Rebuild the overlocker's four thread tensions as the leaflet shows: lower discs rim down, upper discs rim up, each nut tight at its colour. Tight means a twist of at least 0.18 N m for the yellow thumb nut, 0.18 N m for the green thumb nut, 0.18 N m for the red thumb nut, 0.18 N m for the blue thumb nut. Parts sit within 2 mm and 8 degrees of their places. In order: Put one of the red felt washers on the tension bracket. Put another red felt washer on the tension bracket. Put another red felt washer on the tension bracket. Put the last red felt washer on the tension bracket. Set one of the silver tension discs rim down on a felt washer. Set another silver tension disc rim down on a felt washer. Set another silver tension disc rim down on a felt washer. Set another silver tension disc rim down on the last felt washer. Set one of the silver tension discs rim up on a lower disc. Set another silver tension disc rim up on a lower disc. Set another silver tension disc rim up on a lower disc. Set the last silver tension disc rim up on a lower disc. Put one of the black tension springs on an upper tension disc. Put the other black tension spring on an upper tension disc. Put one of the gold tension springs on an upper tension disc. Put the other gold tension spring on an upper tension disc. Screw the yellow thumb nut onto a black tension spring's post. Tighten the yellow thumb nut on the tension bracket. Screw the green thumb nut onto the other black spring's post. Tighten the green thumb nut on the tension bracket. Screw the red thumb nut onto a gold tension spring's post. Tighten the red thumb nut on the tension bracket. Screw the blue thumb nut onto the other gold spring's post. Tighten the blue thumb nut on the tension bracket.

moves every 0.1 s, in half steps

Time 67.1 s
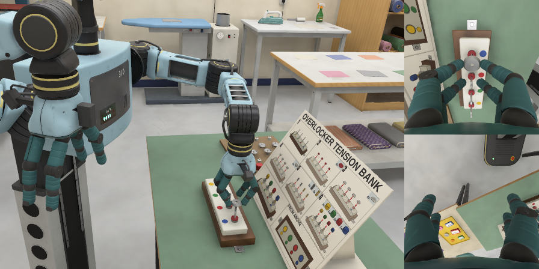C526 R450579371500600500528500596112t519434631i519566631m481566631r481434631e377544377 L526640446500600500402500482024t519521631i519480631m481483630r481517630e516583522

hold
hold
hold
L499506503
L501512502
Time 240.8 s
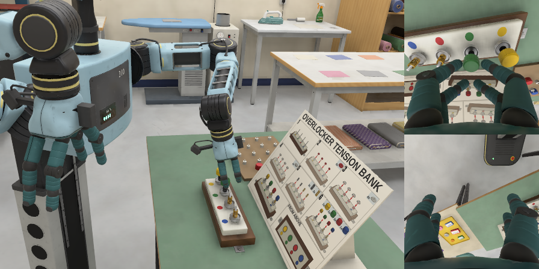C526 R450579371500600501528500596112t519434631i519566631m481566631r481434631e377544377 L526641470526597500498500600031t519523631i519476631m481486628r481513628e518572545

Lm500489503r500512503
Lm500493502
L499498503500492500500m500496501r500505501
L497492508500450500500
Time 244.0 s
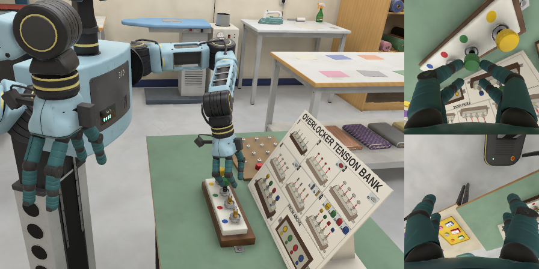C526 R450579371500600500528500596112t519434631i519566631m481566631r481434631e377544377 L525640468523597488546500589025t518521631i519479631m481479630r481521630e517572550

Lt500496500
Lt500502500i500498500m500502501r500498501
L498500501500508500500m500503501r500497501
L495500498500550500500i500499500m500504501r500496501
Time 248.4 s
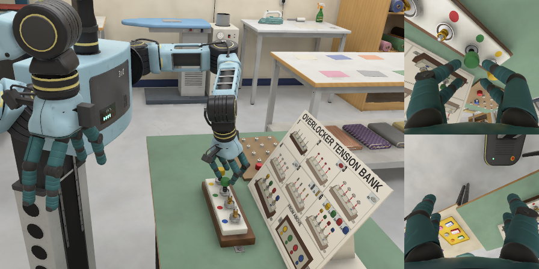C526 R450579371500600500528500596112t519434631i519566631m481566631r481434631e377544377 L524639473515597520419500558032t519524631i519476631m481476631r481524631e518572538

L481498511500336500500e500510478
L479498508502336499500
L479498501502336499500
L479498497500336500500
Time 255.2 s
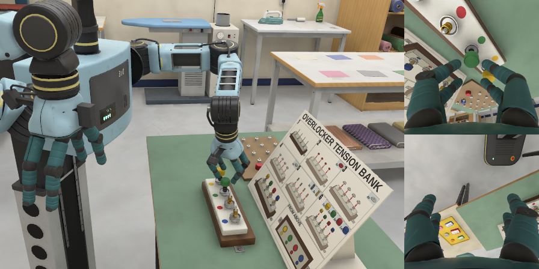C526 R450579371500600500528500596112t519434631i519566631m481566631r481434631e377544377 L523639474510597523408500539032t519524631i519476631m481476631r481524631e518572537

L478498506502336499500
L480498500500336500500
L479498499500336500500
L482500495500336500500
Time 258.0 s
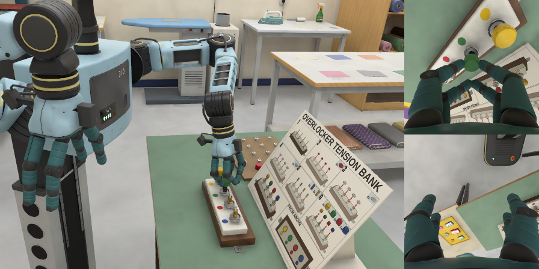C526 R450579371500600500528500596112t519434631i519566631m481566631r481434631e377544377 L525641468520597485560500580019t518517631i519482631m481495626r481507627e516569550

L483498492498654501500m500507497r500493497
L480498496498662501500e495512527
L478498500497664499500e498512510
L478498504497666499500
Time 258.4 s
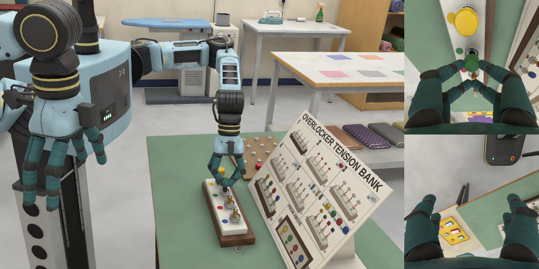C526 R451579371500600500528500596112t519434631i519566631m481566631r481434631e377544377 L521641466499597475600500497019t518517631i519482631m481495627r481507627e516572554

L479498508497666499500
L481498511498666501500
L483498515498666501500
L487498519498666501500
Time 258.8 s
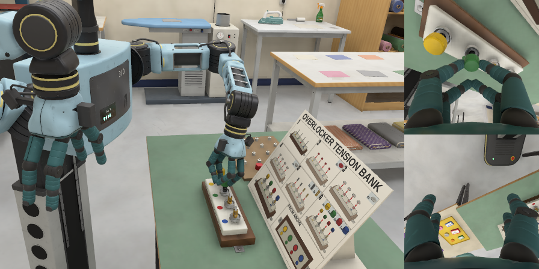C526 R450579371500600500528500596112t519434631i519566631m481566631r481434631e377544377 L518641467479597485560501420019t518517631i519482631m481495627r481507627e517575551

L491498522498666501500
L495498522500666500500e508502441
L498498523500666500500e506496442
L504498522500666500500e504494447
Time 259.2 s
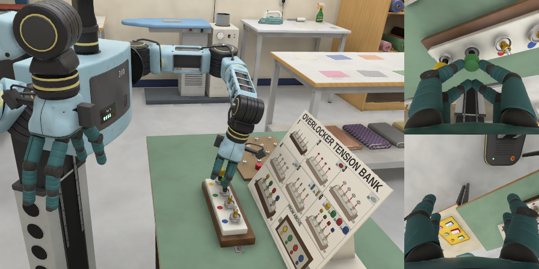C526 R450579371500600500528500596112t519434631i519566631m481566631r481434631e377544377 L517641471475597507474500403019t518517631i519483631m481495627r481507627e518576543

L508498521500664500500e502492453
L510498517500664500500e501492460
L514498516500664500500e500486467
L516498510500666500500
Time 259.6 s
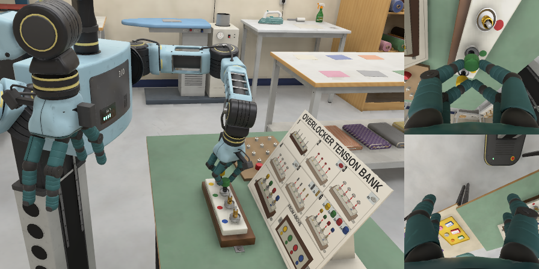C526 R450579371500600500528500596112t519434631i519566631m481566631r481434631e377544377 L519641473487597522414500450019t519517631i519483631m481495627r481507627e518574537

L519498507502666499500
L519498502502664499500
L517498499502664499500
L516498492500664500500
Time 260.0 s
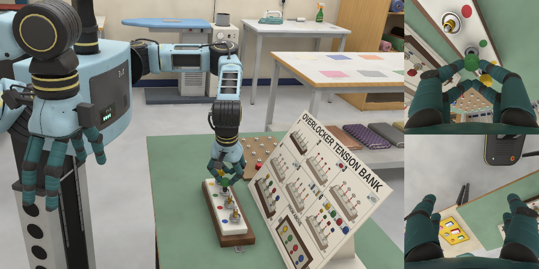C526 R450579371500600500528500596112t519434631i519566631m481566631r481434631e377544377 L523641474512597523411500546019t519517631i519482631m481495627r481507627e518572536

L513498490500664500500
L509498487500666500500
L507498486500658500500t500490496i499516494m500505497r500495497e496486544
L504498489500620500500t500497499i500506498m500502499r500498499e496486533
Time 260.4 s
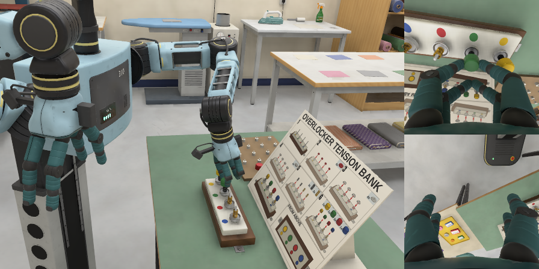C526 R450579371500600501528500596112t519434631i519566631m481566631r481434631e377544377 L525641471525597505479500598019t519517631i519482631m481495627r481507627e518570541

L501498493500574500500t500501500i500499500m500499500r500501500e498494523
Lt500503500i500497500m500497500r500503500
Lt500505500i500495500m500495501r500505501
L499500503500504500500t500507500i500494499m500488502r500511502
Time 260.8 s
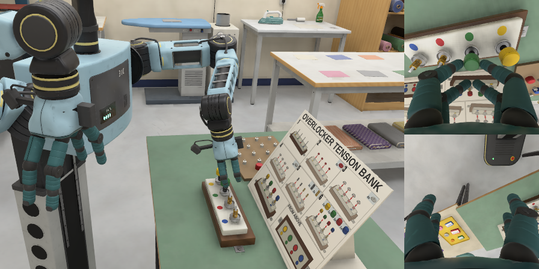C526 R450579371500600500528500596112t519434631i519566631m481566631r481434631e377543377 L526641470525597499501500600027t519522631i519478631m481491627r481510627e517569544

Lt500504500i500496500m500487503r500512503
Lt500501500i500499500m500488503r500511503
Lm500492502
L497498504500492500500r500504501
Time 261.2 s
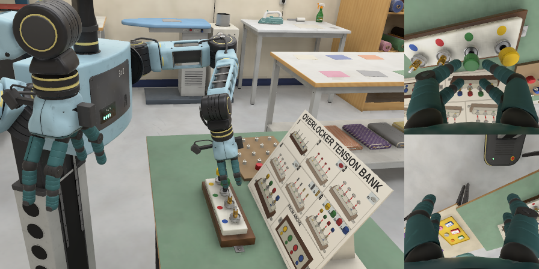C526 R450579371500600500528500596112t519434631i519566631m481566631r481434631e377543377 L526641470526597499502500600032t519524631i519476631m481479630r481521630e517569544

L497494508500450500500
L495490513499402498500
L492488517499364498500
L491488518500346500500r500501500
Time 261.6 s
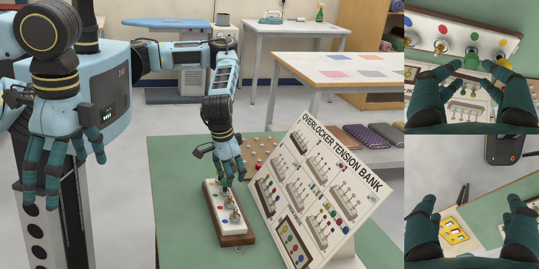C526 R450579371500600500528500596112t519434631i519566631m481566631r481434631e377543377 L525640472524597509463500593032t519524631i519476631m481477631r481523631e518570541

L486490518500340500500e501504460
L483494515500336500500
L481496511502336499500
L479498508502336499500
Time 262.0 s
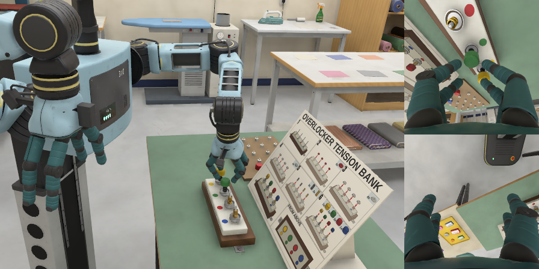C526 R450579371500600500528500596112t519434631i519566631m481566631r481434631e377544377 L523639474508597524405500530032t519524631i519476631m481477631r481524631e518571536

L479500501502336499500
L479500497500336500500
L481498493500336500500
L484498490500336500500e500508529
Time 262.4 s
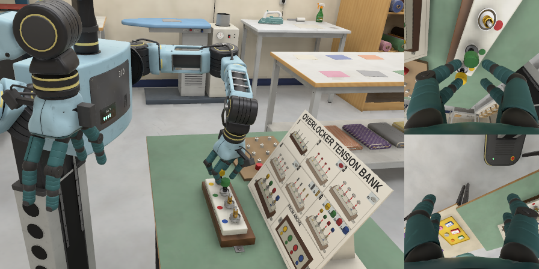C526 R450579371500600500528500596112t519434631i519566631m481566631r481434631e377544377 L519639473484597520423500436032t519524631i519476631m481477631r481524631e518574537

L488498488500336500500e499504536
L490500485500336500500e497500546
L495500485500336500500
L499498485498336501500
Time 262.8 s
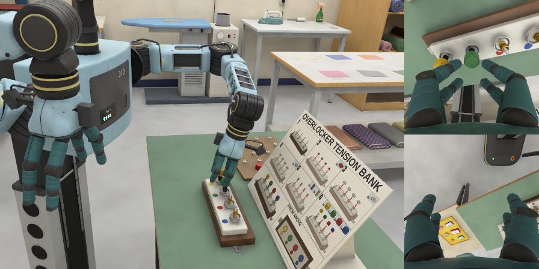C526 R450579371500600500528500596112t519434631i519566631m481566631r481434631e377544377 L517639470475597500502501400032t519524631i519476631m481477631r481524631e518574543

L504498485498336501500
L507498486498336501500
L512498488499336503500
L513498490499336503500e491476533
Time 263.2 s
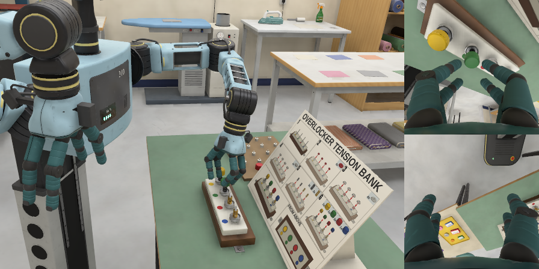C526 R450579371500600500528500596112t519434631i519566631m481566631r481434631e377544377 L519639467485597480579500439032t519524631i519476631m481477631r481524631e516573552

L515498495498336501500
L516498497498336501500
L516502501498336501500
L516506506498336501500
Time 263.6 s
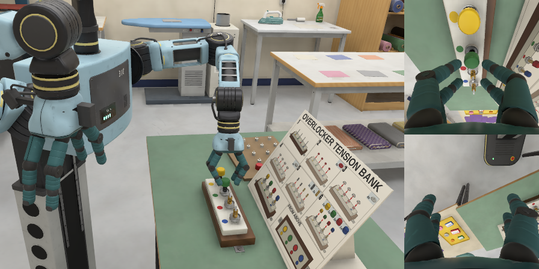C526 R450579371500600500528500596112t519434631i519566631m481566631r481434631e377544377 L522639466503597475599500512032t519524631i519476631m481477631r481524631e515569555

L516510510497336499500
L515512513497344499500t500494500i500506500m500505500r500495500e507494463
L510508511497382499500t500488500i500512500m500511500r500489500e506496466
L506504508499426498500t500488500i500512500r500489500e504494476
